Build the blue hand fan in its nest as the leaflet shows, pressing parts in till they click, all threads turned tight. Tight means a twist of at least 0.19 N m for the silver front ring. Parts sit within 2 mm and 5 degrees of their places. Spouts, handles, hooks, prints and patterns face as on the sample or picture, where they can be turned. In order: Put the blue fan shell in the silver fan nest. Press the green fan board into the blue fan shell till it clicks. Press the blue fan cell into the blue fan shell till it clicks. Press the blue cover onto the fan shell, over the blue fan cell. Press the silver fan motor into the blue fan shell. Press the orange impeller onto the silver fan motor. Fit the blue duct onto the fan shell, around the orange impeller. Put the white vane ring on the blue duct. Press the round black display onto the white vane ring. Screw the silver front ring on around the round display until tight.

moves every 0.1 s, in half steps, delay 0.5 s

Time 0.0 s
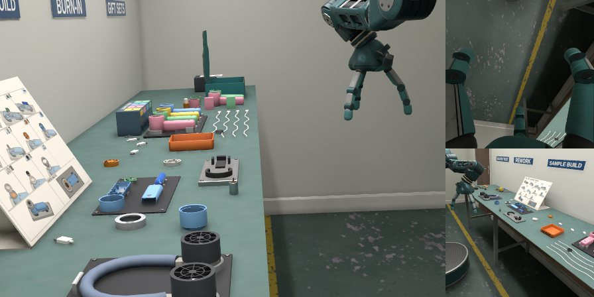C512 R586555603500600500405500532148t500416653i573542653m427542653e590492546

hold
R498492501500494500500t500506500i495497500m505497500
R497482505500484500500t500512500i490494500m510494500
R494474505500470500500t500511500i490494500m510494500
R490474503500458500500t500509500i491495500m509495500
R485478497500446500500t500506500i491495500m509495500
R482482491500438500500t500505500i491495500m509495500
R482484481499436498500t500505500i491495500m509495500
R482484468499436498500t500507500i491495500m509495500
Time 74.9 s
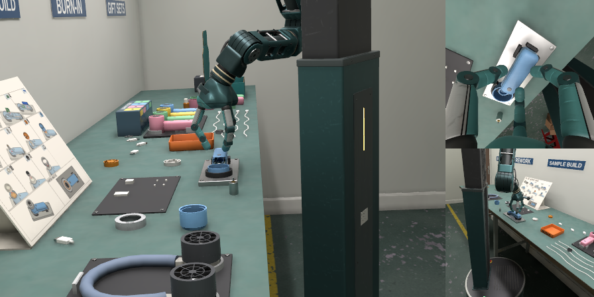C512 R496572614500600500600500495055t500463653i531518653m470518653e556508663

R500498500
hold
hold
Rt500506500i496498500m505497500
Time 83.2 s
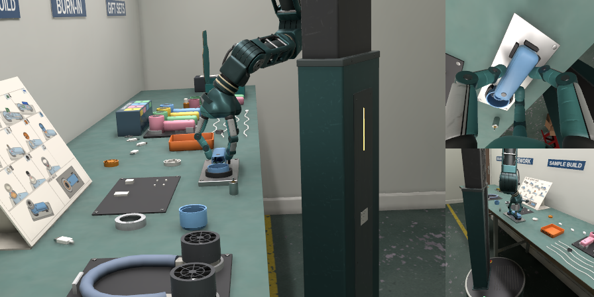C512 R498579613500600500600500496039t500467653i522512651m479512651e552508666

R500492500i497494499m503494499
R500496500i498494499m502494499
Ri498493499m502493499
Ri498493498m502493498
Ri498493498m502493498
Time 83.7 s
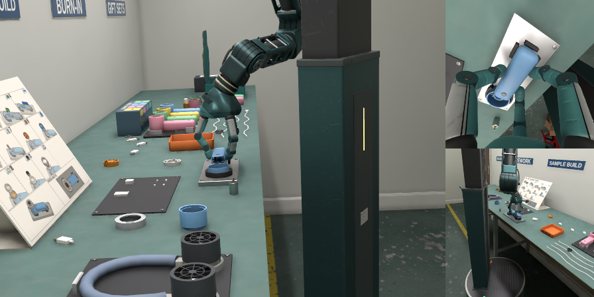C512 R498578613500600500600500496038t500467653i521512651m479512651e552508666

Ri498493498m502493498
R500492500t500514496i499493499m501493499
R500482500i499493499m501493499
R500482500i499493499m501493499
R500490500i498493498m502493498
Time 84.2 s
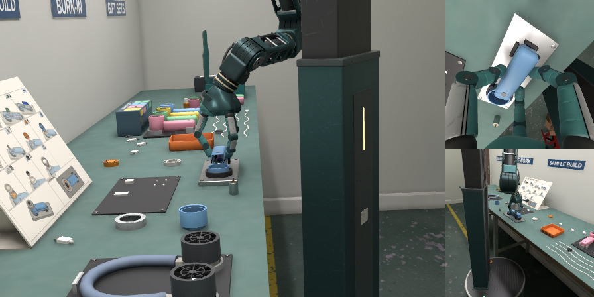C512 R498577613500600500600500496039t500467653i522512651m479512651e552508666

Ri498493498m502493498
Ri498493498m502493498
Ri499493498m501493498
R500504500i499493498m501493498
R501510502503498500500i499493498m501493498
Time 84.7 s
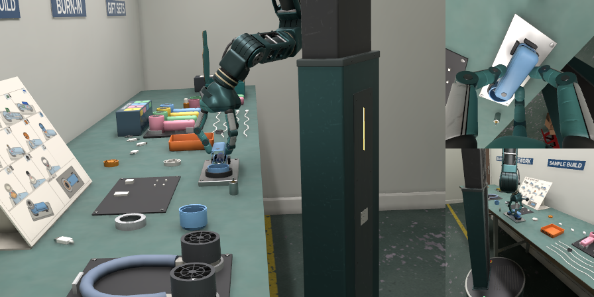C512 R498574613500600500600500496039t500467653i522513652m478513652e553508666

R501514502i499493499m501493499
R500516500i499493499m501493499
R500514500i499493499m501493499
R502512499t500513496i497495499m502495499
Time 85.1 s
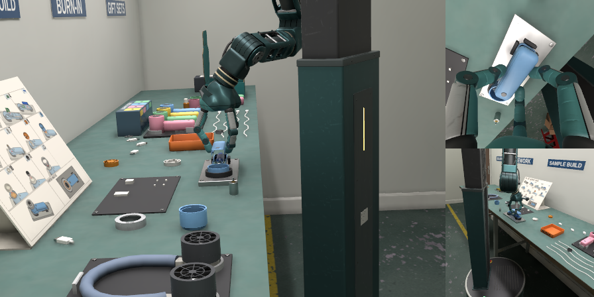C512 R498575613500600500600500496039t500467653i522513651m479512651e553508666

R502510499t500506498i499497499m501497499
R500504500t500499500i500500499m500500499
Ri501501500m499501500
Rt500499500i502501500m498501500
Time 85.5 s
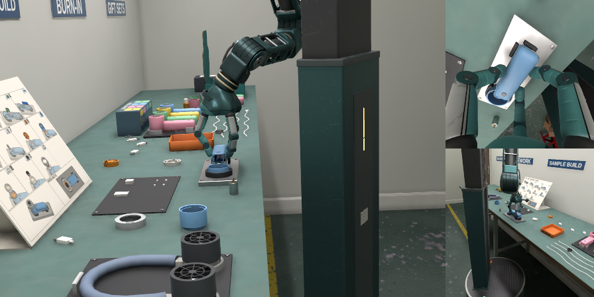C512 R498578613500600501600500497039t500467653i522513651m478513651e551508666

Rt500499500i503502501m497502501
Rt500497499i504502500m496502500
Rt500497499i504502500m496502500
Rt500498500
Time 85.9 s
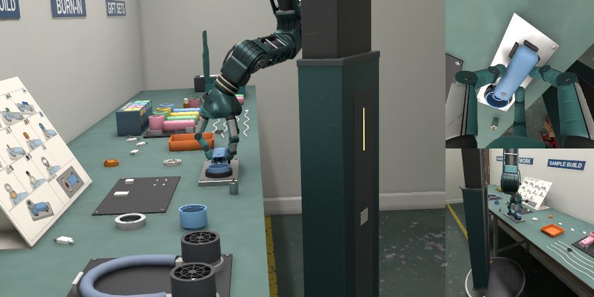C512 R498579613500600501600500497041t500465653i522513651m478513651e551508666

Rt500501500i503502500m496502500
Rt500502500i503502501m497502501
R500492500t500503500m497502501
R500480500i502501501
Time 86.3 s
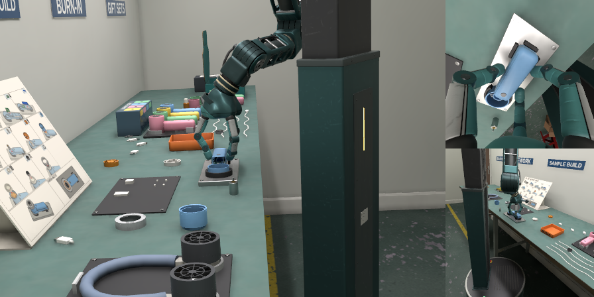C512 R498579613500600501600500497048t500462653i526515651m475515651e551508666

R500472500t500501500
R497470500t500501499
R493478504t500506499i496498500m504498500
R485486507497500500500t500505500
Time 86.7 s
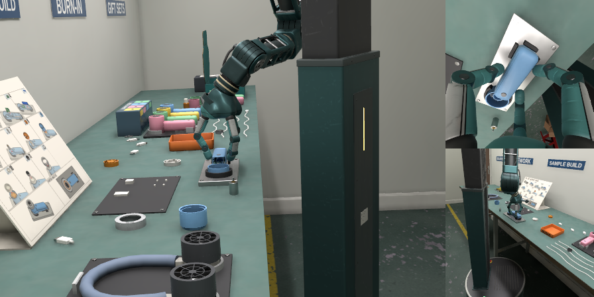C512 R498578613500600501600500497053t500463653i529517652m471517652e551508666

R485494507i496498500
Rt500504500i496498500m504498500
R497500500t500505500i496498500m503498500
Rt500505500i496498500m503498500
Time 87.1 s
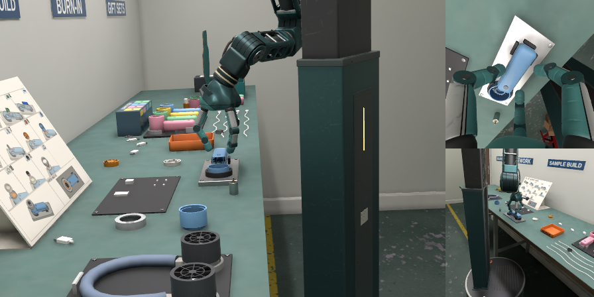C512 R497573614500600501600500497052t500466652i529517652m471517652e553508666

R498500501t500504500i496498500m504498500
Rt500505500i496498500
Rt500505500i496498500m503498500
R500502500t500505500i496498500m504498500
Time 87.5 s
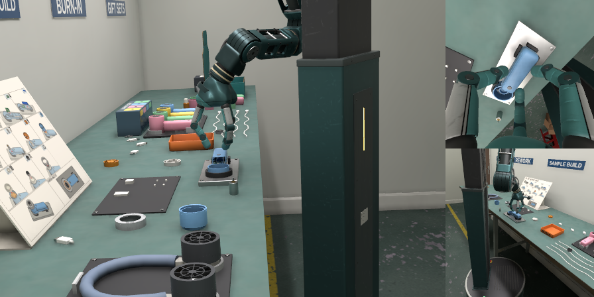C512 R496572614500600500600500497040t500472652i524514652m475514652e558508662

R500504500t500505500i496498500
R500506500t500505500i496498500m504498500
R500506500t500505500i496498500m504498500
R500506500t500505500i496498500m504498500
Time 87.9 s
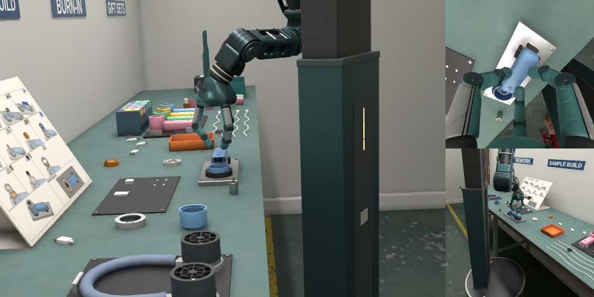C512 R495572614500600500600500497030t500478652i520512652m479512652e558508662

R500506500t500505500i496498500m504498500
Rt500505500i496497500m504498500
R500504500t500505500i496497500m504498500
R500506500t500505500i495497500m504498500
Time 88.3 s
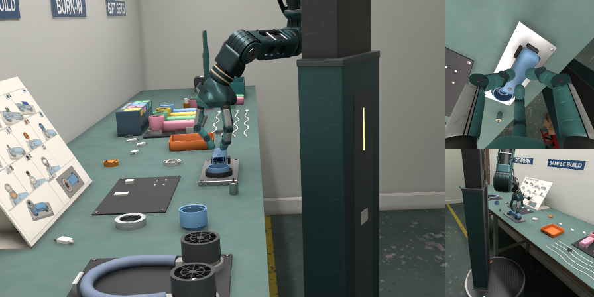C512 R495573615500600500600500497019t500484652i516509652m483510652e558508662

R500508500t500505500i495497500m504498500
R500512500t500504500m504498500
R499518498i495497500m504498500
R500524500m504498500
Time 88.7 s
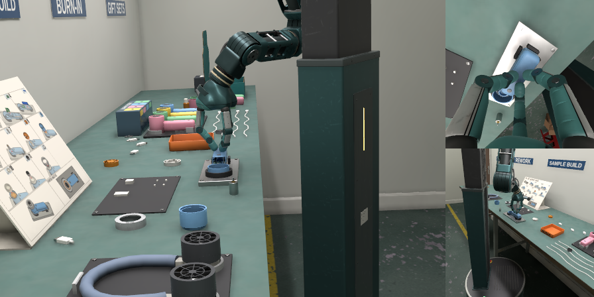C512 R495574615500600500600500497009t500490652i511507653m487507652e558508662

R500526500m505497500
R500528500
Rt500507496i491495495m509495495
Rt500515491i481489487m518490487
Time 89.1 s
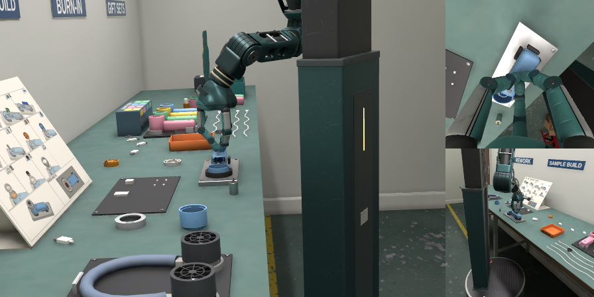C512 R495574615499600500600501497001t500494653i509505653m491505653e558508662

Rt500522486i473485479m526485479
R501522502
R503510500t500521487
R504498499t500520488i476486482m523486482
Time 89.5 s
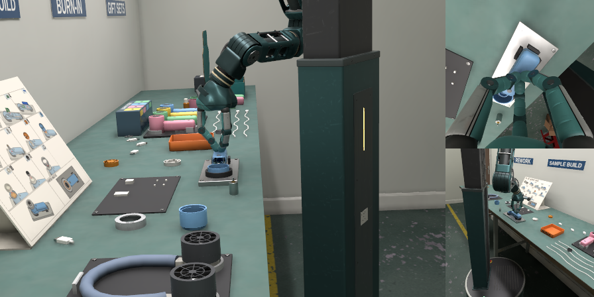C512 R495574614499600500600501497000t500494653i508505653m492505653e558508661

R503486495t500508494i487492490m513493490
R503476482500502500500t500491499i505503498m495503498
R506476457500508500500t500481500i515509501m485509501
R510484427500512500500t500482501i515509502
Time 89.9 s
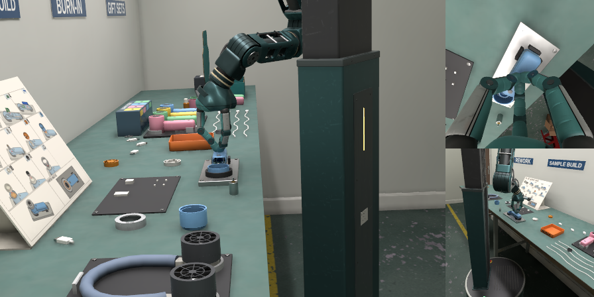C512 R495575614499600500600501497000t500495652i506504651m494504651e558508661

R513494396500516500500
R518500377502518499500
R520506370502520499500i502501500
R521512371502520499500
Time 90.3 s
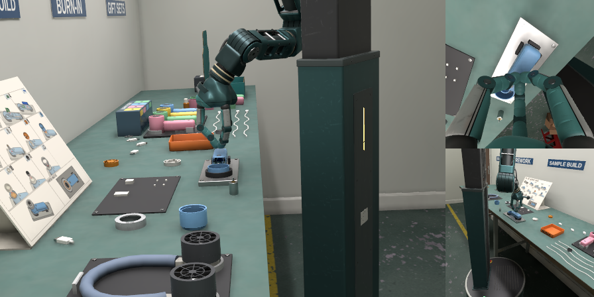C512 R496571610500600500600500494007t500487651i510506650m490506650e550510664

R520514385499518498500
R515514405499514498500
R509514436499510498500
R504514461500506500500
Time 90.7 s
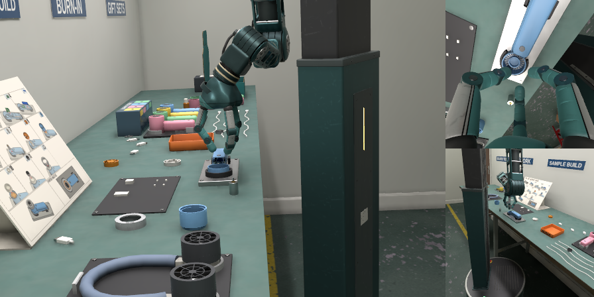C512 R499570587500600500598500482033t500475652i522512653m479512652e530519648

R502508483
hold
R501500502499500498500
hold
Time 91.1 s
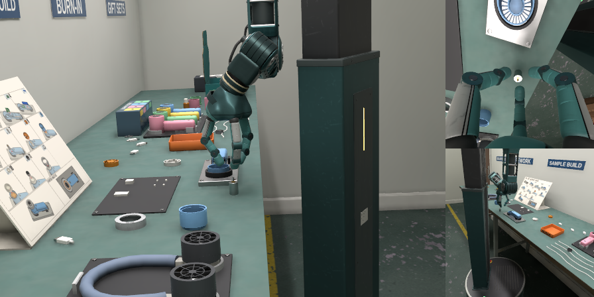C512 R503573566500600500596500471033t500475652i522513652m479512652e526521627

hold
R497518497
R498536494t500502500i498499500m502499500
R499542496t500504500i496497500m504498500
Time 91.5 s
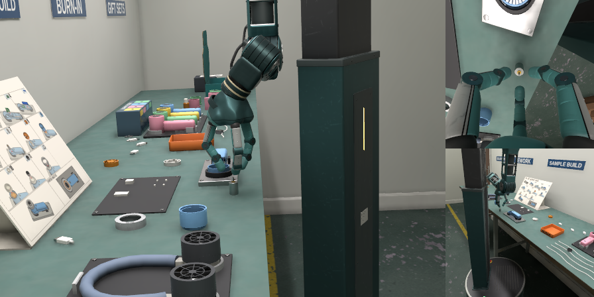C512 R503574564500600500595500470033t500475652i522513652m479512652e526521624

R500534497t500504500
R500520500t500504500i496497500m504498500
R500506500t500504500i495497500m504497500
Rt500504500m504498500
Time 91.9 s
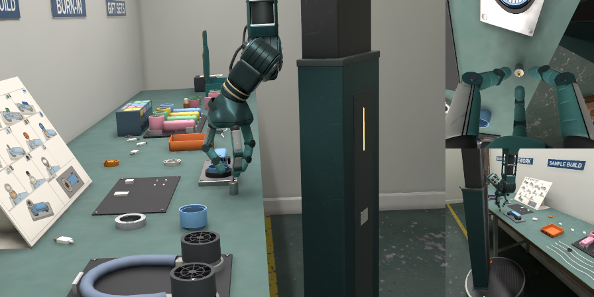C512 R503578563500600500595500470033t500475652i522512652m479512652e526521624

Rt500504500i495497500m504497500
Rt500504500i495497500m505497500
Rt500501500i498499499m501499499
R500498500t500507496i489494493m511494493
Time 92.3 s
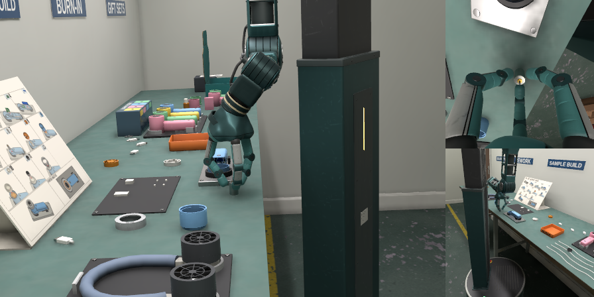C512 R503583563500600500595500470022t500481652i517510653m483510653e526521623

R500486503500502500500t500519489i475486482m525486482
R496470511500504500500t500530480i464479468m536479468
R491460536500508500500t500533477i461477462m539477463
R484458562500514500500m538478464
R477464589500520500500
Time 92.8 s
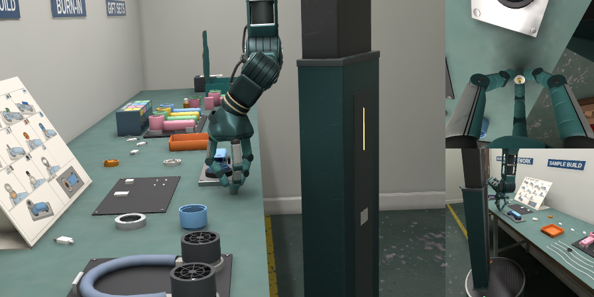C512 R503583563500600500595500470017t500483653i514508654m485508654e526521623

R472472601500524500500t500531478
R472484598501524502500
R478494583501520502500
R484504557501514502500
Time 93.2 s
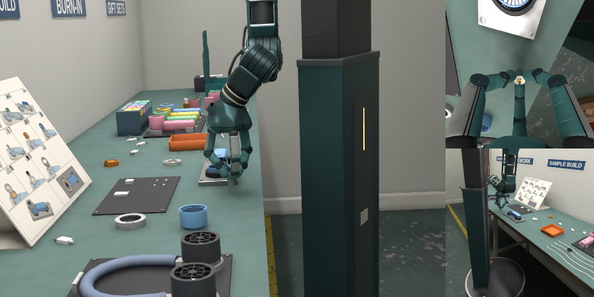C512 R501576568500600500594500466012t500485651i512507652m487507651e526521629

R491512533500508500500
R496510514500504500500
R499504506503502500500
hold
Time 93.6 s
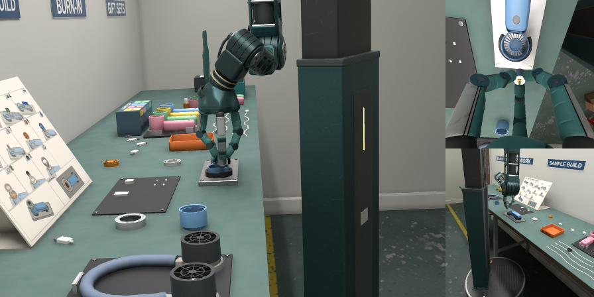C512 R496571588500600499587500451012t500486651i512507652m487507651e531520643

hold
R503510500
R504522502
R503524500
